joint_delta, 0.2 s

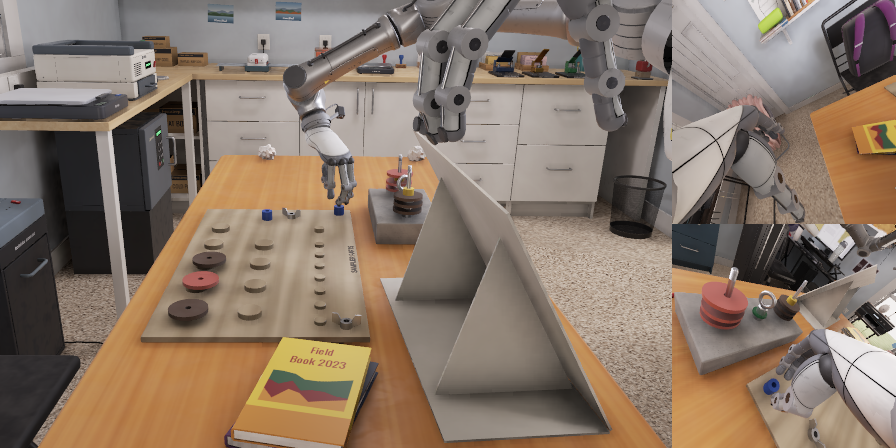R joints 64 79 -96 60 147 -81 -128, 489 -611 52, 0 1 -100, -26 97 0, 28, tips 15 28 134, 25 73 136, 7 73 136, -11 43 71. L joints 62 65 -31 120 65 -98 57, 638 284 389, 0 0 -100, -100 0 0, 104, tips 9 10 133, 25 -112 135, 6 -113 135, -11 -113 131. Torso joints 654. Base. Camera 864 626 453, -27 -90 -34, -96 28 2

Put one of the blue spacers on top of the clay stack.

R483494505500500513493500t500500500m500501500r500501499 B500500500
